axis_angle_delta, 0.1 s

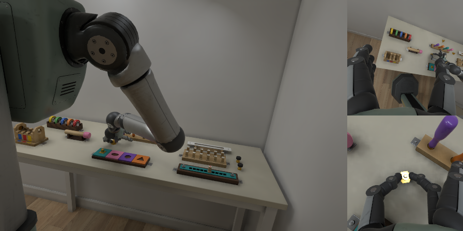R 569 -46 23, 61 26 -75, 51 -85 12, 12, tips 0 -15 145, 23 93 137, 0 14 147, -23 92 138. L 432 384 439, 62 -18 -77, 2 -97 25, 126, tips 0 76 145, 23 -74 147, 0 -74 147, -23 -74 147. Base. Camera -411 -427 520, 95 6 -30, 9 -99 9

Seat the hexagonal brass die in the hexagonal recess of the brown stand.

right position: -0.1 -0.1 0.3; gripper: 0.0; thumb: 0.0 0.4 -0.1; index: 0.0 0.0 0.1; middle: 0.0 -0.8 -0.3; ring: 0.0 -0.2 0.2
left rotation: 0.69 -0.72 0.00 0.1
base: 0.0 0.0 0.0
